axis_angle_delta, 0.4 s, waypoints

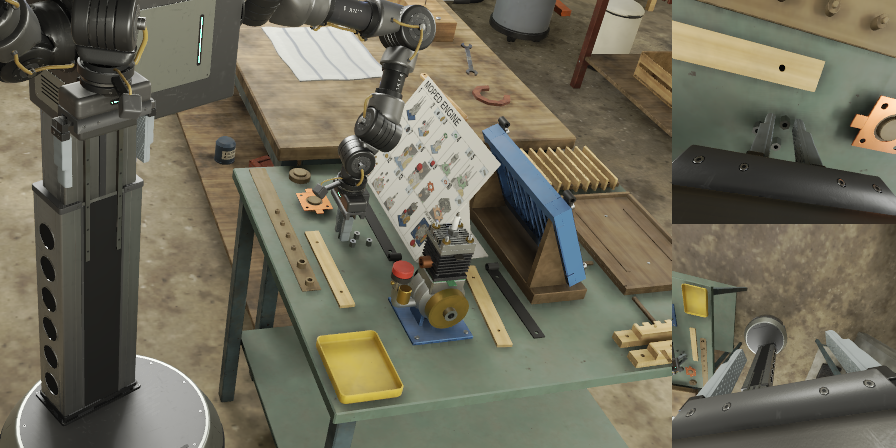R 477 -352 1391, 0 0 -100, 0 -100 0, 110. L 252 448 820, 0 0 -100, -90 44 0, 26. Base. Camera 1392 -956 2086, -52 63 -57, 69 71 15

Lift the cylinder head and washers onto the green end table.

right position: 0.0 0.0 0.0
left position: 3.5 -0.4 7.1; rotation: -0.15 0.69 0.71 0.1
base: 0.0 0.0 0.0
